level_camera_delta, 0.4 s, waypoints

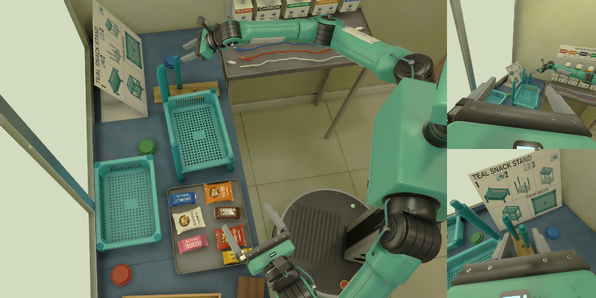R -109 1182 967, -79 62 7, 9 1 100, 48. L 85 932 257, -49 7 87, 87 8 48, 110. Base. Camera 1433, 3 90 43, 100 -3 0

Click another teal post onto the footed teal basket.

R457602503501500500500 L499500500500500500500 B500500500
